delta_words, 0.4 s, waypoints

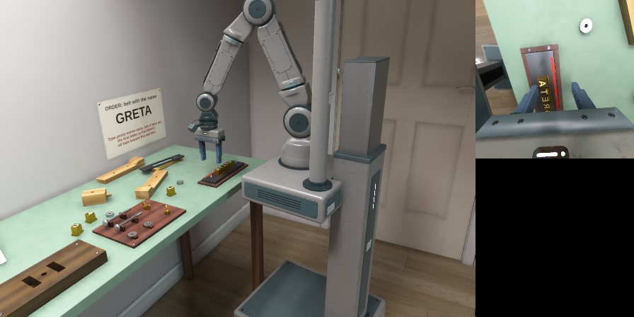R -122 467 1245, 0 100 0, -85 0 53, 63. Base. Camera 545, -1 35 94, 100 4 0

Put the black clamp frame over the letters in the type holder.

R left 144 down 9 away 87 cw 6 tipright 1 close 1 B500500500
